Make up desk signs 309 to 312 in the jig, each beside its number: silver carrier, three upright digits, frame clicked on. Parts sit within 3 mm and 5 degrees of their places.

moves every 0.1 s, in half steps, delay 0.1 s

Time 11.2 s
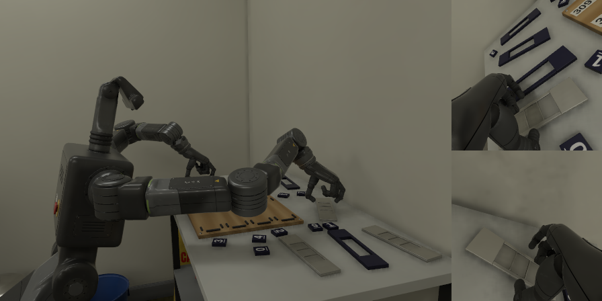C510 R573594514500600500598500482037t515511613i515583615m506544575r490540566l478539560e508564453 L469593587500600500404500474037t515489613i515418614m506457574r490460566l478461560e385548633

R502526500
R500522498
R498516500
R498508500
R498502500
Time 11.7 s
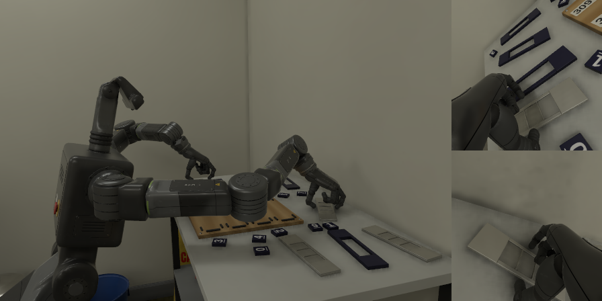C510 R574599515500600501598500482037t515511613i515583614m506544575r490540566l478539560e508567452 L469593587500600500404500474037t515489613i515418614m506457574r490460566l478461560e385548633

hold
hold
R498504498t501505494i501495493
R498506498
Rt501504495i501496495
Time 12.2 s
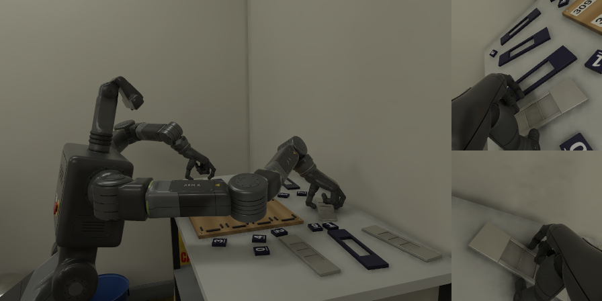C510 R574600515500600501598500482032t516514609i516579610m506544575r490540566l478539560e508567452 L469593587500600500404500474037t515489613i515418614m506457574r490460566l478461560e385548633

R498498498t500505498i500496499
Rt500502500i500498500m500500499
Rt500503500i500496499m500500498r500501499l501500498
Rm500500497r500501498
R498496500t501505499i501495499m500500497r500500497l501500497
R498484500m500500497r500500497
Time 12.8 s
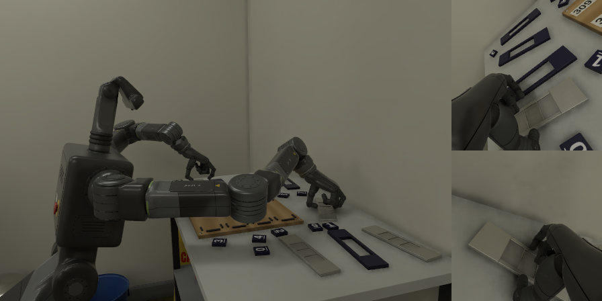C510 R574600515500600501598500482028t516517607i516577607m506544573r490541565l479539558e508567452 L469593587500600500404500474037t515489613i515418614m506457574r490460566l478461560e385548633

R496466500t500505499l500501498
R480444497500498498500e500472494
R456436493500494500500t500506498i501494498m500500498r500501499l500501499e499470480
R419448485500486500500e495484450
R385468479500480500500t500507498i501492498m500500498r500501498l500500499e492500431
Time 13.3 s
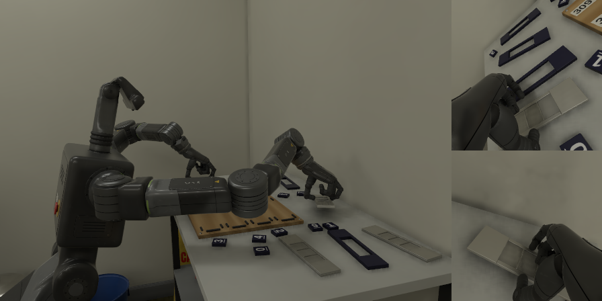C510 R570592514500600500599500484028t516518607i517577608m506544569r490541562l479540556e508563450 L469593587500600500404500474037t515489613i515418614m506457574r490460566l478461560e385548633

R365486474500478500500e489508423
R357496475500476502500t500508498i501490497m500500498r500500498l500500498e486510429
R357498477500476502500e486506439
R355498477500476502500t500509498i501489497m500501498r500501498l500501498
R357500475500476502500e485488453
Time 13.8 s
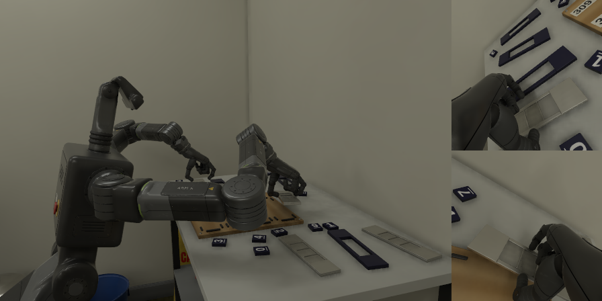C510 R538588509501600501600499503027t517518607i517577608m506544566r490541559l478540554e505564432 L469593587500600500404500474037t515489613i515418614m506457574r490460566l478461560e385548633

R357502475500476502500t500511497i501488496m500501498e485474457
R361504477500476502500e486466467
R371510480500478504500t500512497i502487496m500500498r499501498l500501499e491476479
R405512484500484504500e495486492
R444510491500490502500e496488496
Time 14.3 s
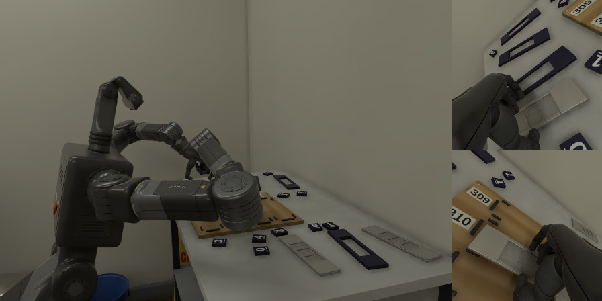C510 R503589503501600501597498523028t516518607i516576608m506545564r490543557l478541552e501558423 L469593587500600500404500474037t515489613i515418614m506457574r490460566l478461560e385548633

R474504496e498490498
R490498499500498502500
hold
hold
hold
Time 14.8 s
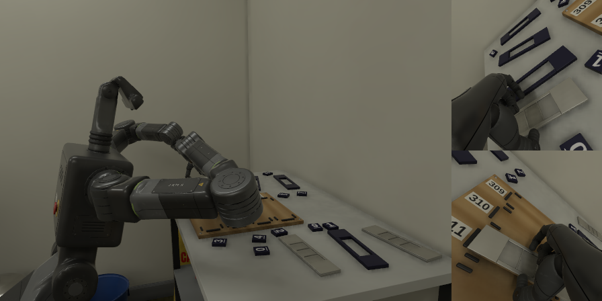C510 R496591502500600501596500527028t516518608i516576608m506545563r489543556l478542551e501557423 L469593587500600500404500474037t515489613i515418614m506457574r490460566l478461560e385548633

R498500498504500502500 L498500500
R500502498506500502500 L498502500
R500502498510500503500 L500504498
R500502498514500503500 L500504498
R498508498514500505500 L500510498
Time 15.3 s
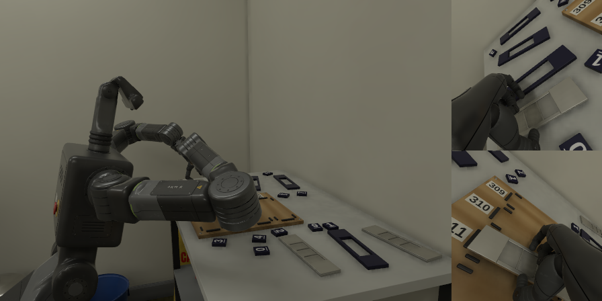C510 R496591502498600506596500527028t516518608i516576608m506545563r489543556l478542551e500558420 L469594587500600500404500474037t515489613i515418614m506457574r490460566l478461560e385548633

R498516498512498503500 L500518498500502502500
R498520498508498502500 L500522498
R498520498 L500522500500500500500
R500514500 L498516500
R500508500 L498510500
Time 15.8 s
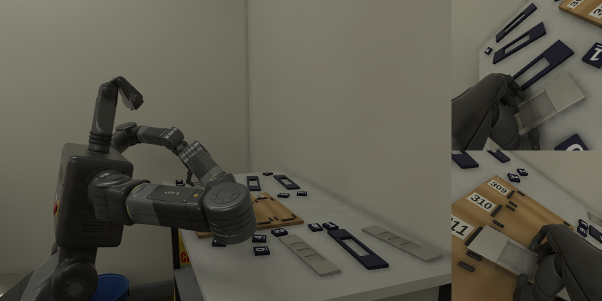C510 R496596502496599513596500528028t516518608i516576608m506545563r489543556l478542551e497562414 L469599587500600500403500474037t515489613i515418614m506457574r490460566l478461560e386550633

L498502500
L498502500
R498498500
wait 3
Rt500509498i502490497 L498504500t500497496i501503496
Rt500503499i501497499 L498508500t501494494i501505494
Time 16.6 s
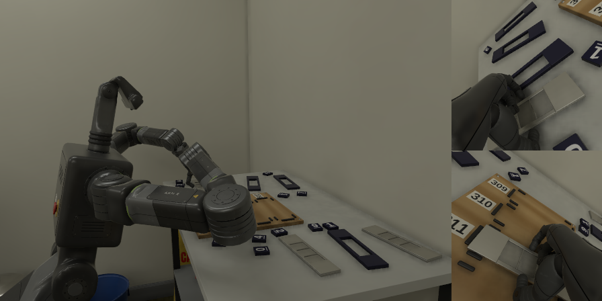C510 R496597502496599513596501528028t516518608i516576608m506545563r489543556l478542551e497563414 L469599587500600500403500474037t515489613i515418614m506457574r490460566l478461560e386551633

R498496500t500499500i500501500
R498494500i499502500 Lt501496497i501504498
Rt499498501i499503500 Lt500499500i500501500
R498494498t499495505i499505505m500499503r500499502l500499502 Lt500495500i501506499m500500498r500500498l501500498
R498494498t499494506i499505506m500499507r500499503l500499503 Lt500491499i501510498m500500497r500500497
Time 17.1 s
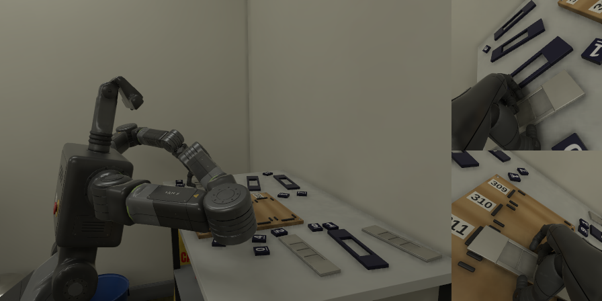C510 R496596503496599513596500528031t516516608i516579608m506545563r489543556l478542552e497563414 L469601587500600500403500474030t516484607i516422608m506457574r490460566l478461560e386552634

R498490498m500498507r500498506l501498505 L498496500t500489498i501511497m500500497r500500497l501500497
R498484500m500500506r500500504l501499503 L498484500t501490497m500500497r500500497
R500478500m500500504r500501503 L498466496t501489497i502510496m500500497r500500497l501500497
R504468492m500501503r500500502l500500502 L501446482m500500497r500500497e510466493
R511464481r500500502 L502438460i502511496m500500497r500500497l500500498
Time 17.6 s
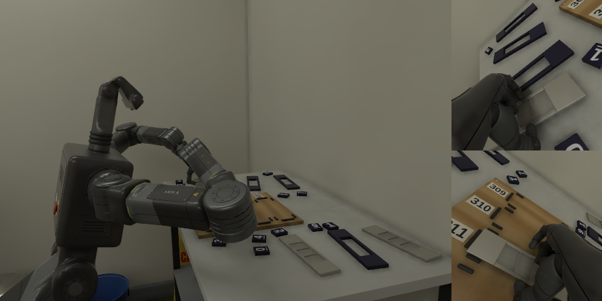C510 R496593502496599513596500528038t515510614i515583614m506543573r490542562l478540556e497561415 L469597586500600500403500474028t516483608i516424608m506457569r490460561l479461555e386551633

R529470458498500498500m500500501 L507448420t500488497m500500497r500499497l500500498
R546482435496498498500r500499501l501500501 L511468384
R564492412494498498500r500499501 L514484363m500500497r500499498l500499498e618448443
R574496398494498498500 L515494357e623448427
R579498395494498498500r500499501l500499501 L515498357e624454409
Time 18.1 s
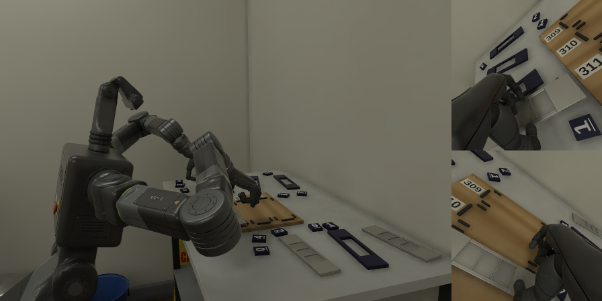C510 R507588488497599510596500529038t515510614i515583614m506543574r490541565l479540559e488562401 L472588562500600500403500474028t516483608i517424608m506456565r490459558l479460552e404539625

R577496395494498498500 L515496359m500499499r500499499l500499499e617460397
R577498395492498498500 L513496361e607468386
R577498397492498498500 L511498360e596474380
R577502397492496496500l501500500 L513500359m500499499r499499499l500499499e584478369
R574504400492496496500 L513502361e570484366
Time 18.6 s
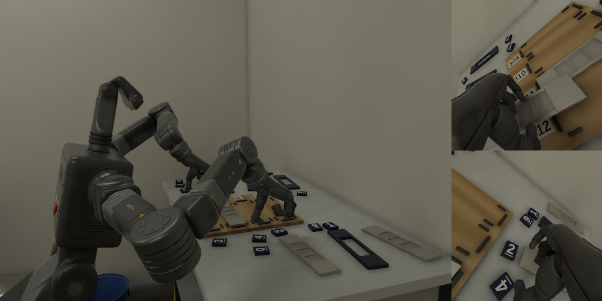C510 R528588460498600505595501531038t515510614i515583614m506543574r490540566l478539559e470564385 L476588526499600500403500474028t516483608i517424608m506455563r490458556l478459551e432529599

R566512412 L512506367498498500500e558494369
R552518429494500498500 L510510378
R533520456 L507508412
R515516479 L501508450
R502506494 L499502482
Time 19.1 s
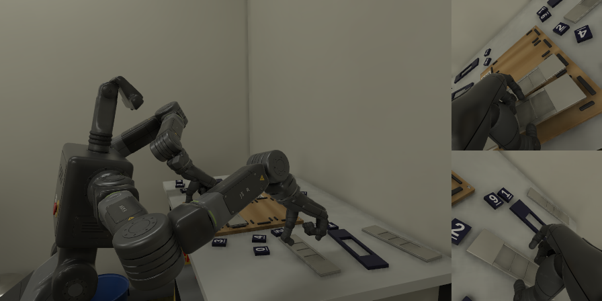C510 R542593442499600500595501532038t515510614i515583614m506543574r490540566l479539559e464564382 L479590496499600500404499473029t516483608i517424608m506455562r490458556l478458551e445527569

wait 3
R498498500
hold
hold
R498496504 L498498504
hold
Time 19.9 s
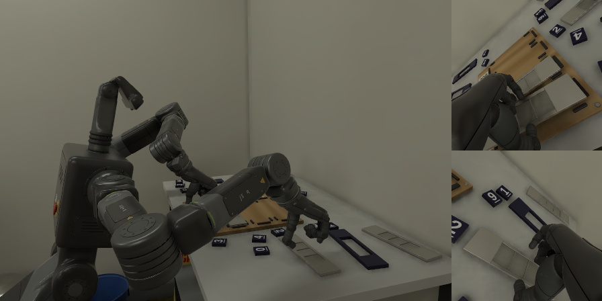C510 R542594441500600500595500532038t515510614i515583614m506543574r490540566l479539559e463564382 L479591495499600500404499473029t516483608i517424608m506455562r490458556l478458551e446528566

hold
L496496502
hold
hold
R496502502 L498500502496500498500
R496506504500498498500 L498506502490500495500
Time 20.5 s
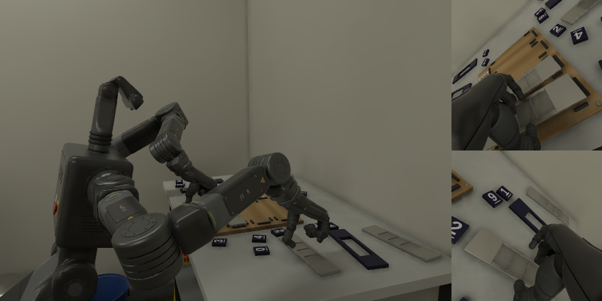C510 R542593442500600500595500532038t515510614i515583614m506543574r490540566l479539559e463564382 L479591495499600499404499473029t516483608i517424608m506455562r490458556l478458551e446528567

R496512504 L498512504486500495500
R496516504 L496516504486500495500
R496520504 L496518504490500495500
R498520502 L496520502494500498500
R498514500 L498514500
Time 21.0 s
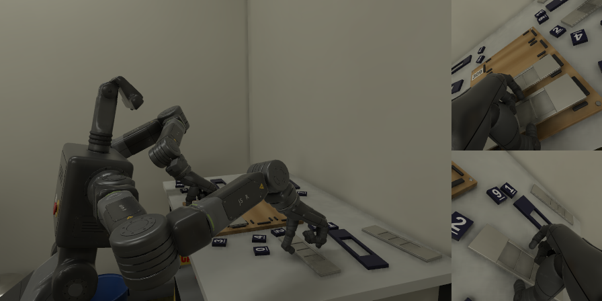C510 R542598442500600500594500533038t515510614i515583614m506543574r490540566l479539559e462564381 L479595496503599490404500473029t516483608i517424608m506455562r490458556l478458551e447531571

R498508500 L498508500
L498502500
hold
hold
R498506502t501505494i501495494 Lt500494498i500506498
Lt500500501i500501500
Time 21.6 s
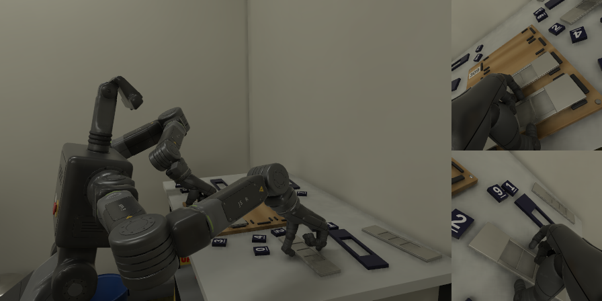C510 R542599442500600500594500533038t515511613i515583614m506543574r490540566l479539559e462564381 L479597495503599489404500473029t516483608i517424608m506455562r490458556l478458551e447533572

R498504500t501505495i501495495 L498496502t500501500i500499500
R498498500t500504498i500496499 Lt500502501i500498500
Rt499500500i500501500 L496494502t500503501i500497501
Rt500504499i500497499m500500499r500500499l500500499 Lt499505504i499495504m500501502r500501502l500501501
Rt500508499i501492498m500500497r500500497l500500497 L498492500t499505505i499495506m500502507r500501504l500501503
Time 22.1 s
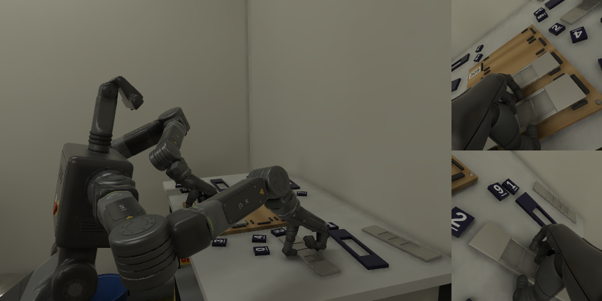C510 R542601442500600500594500533029t516516607i516578608m506543574r490540566l479539559e462564381 L479597496503599489404500473032t516485608i516422608m506455562r490458556l478458551e447533572

R498494502t501511498i502489497l501500497 L498490500m500502507r500502507l501502506
R498482502t501507499i501493498m500500497r500500497 L498484500m500501507l501501503
R496466504t501510497i501490497m500500497r500500497l501501498 L498476502m500500505r500500504l501500502e492482500
R491446511t501511497i501490497m500500497l500500498 L495468510r500500502l500500502e488478505
R486436527i502489497m500500497r500500497l500500498 L491462519502502500500m500499502r500500502e485480517
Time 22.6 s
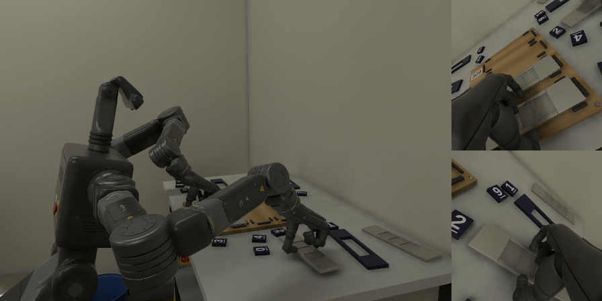C510 R542598442500600500594500533028t516517607i516576608m506544570r490540562l479539556e462564381 L479594495503599489404500473038t515490613i515417614m506457572r490460563l478460555e446531572

R472448558500502500500t500512496i502488496m500500497l500501498 L483470543504504500500r500500502l500500502
R460468592 L478480567504506500500
R449484617498502500500m500500497r500501498l500501498 L472490590504508502500l501500501
R444492629498502500500e573490551 L466496604506510502500
R442496633500504500500 L463498610508510502500
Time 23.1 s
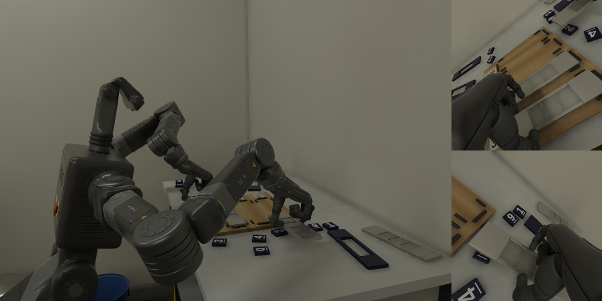C510 R535588459500600500595499532027t517518607i516577608m506544565r490540558l478541553e473564387 L475588508502600492403500477038t515490613i515417614m506456574r490460566l478460558e440528585

R440496631m500501499r500501499l500501499 L463498610508510500500l500501501
R440500633 L465502610506510502500e424518599
R442500629500502502500 L465508608506508502500e418522591
R447504619m500501499r500501499 L468518594506508502500e425530580
R454508599500502500500 L473526575506506500500e440530558
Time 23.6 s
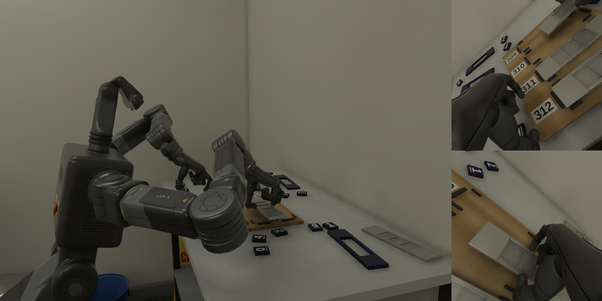C510 R520588492500600500596500530028t517518607i516577608m506545563r490542557l478542551e494561409 L467589536501600497401500485038t515490613i515417614m506456574r490460566l478461559e423532611

R468510568 L483526547504504500500
R482506537 L490522525
R493502512 L496512508
hold
hold
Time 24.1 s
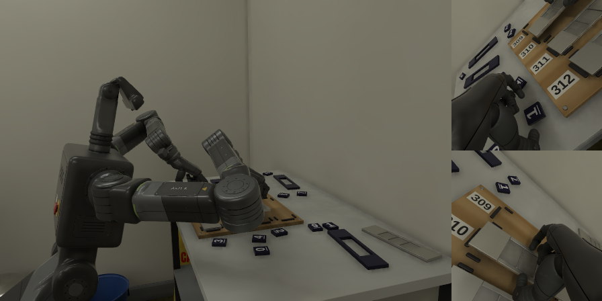C510 R514591508500600500596500529028t517518607i516577608m506545562r490542556l478542551e502561425 L463595548500600500401500488038t515490613i515417614m506456574r490460566l478461559e414538620

R498498500
hold
R498504500504500500500 L500504500t501494493i501506493
R498516496508498502500 L500516500t501491494i501508495
R498522494510498503500 L500524500t500496500i500503500
